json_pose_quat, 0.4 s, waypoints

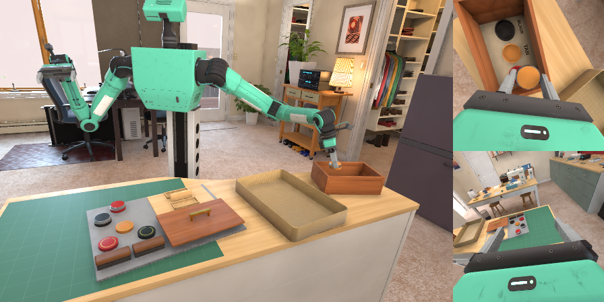R 412 -347 1154, 78 57 -28, 57 -82 -8, 110. L 196 842 853, 7 39 -92, 99 -15 1, 53. Base. Camera 1338 579 1293, -91 -19 -36, -22 97 5
{"right": {"position": [0.412, -0.347, 1.154], "rotation": [0.210, -0.769, -0.216, -0.564], "gripper": 0.110}, "left": {"position": [0.196, 0.842, 0.853], "rotation": [0.129, -0.743, -0.638, -0.156], "gripper": 0.053}, "base": [0.000, 0.000, 0.000]}

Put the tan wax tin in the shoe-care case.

{"right": {"rotation": [0.210, -0.769, -0.215, -0.564]}, "left": {"position": [0.145, 0.915, 0.845], "rotation": [0.142, -0.699, -0.685, -0.148], "gripper": 0.042}}
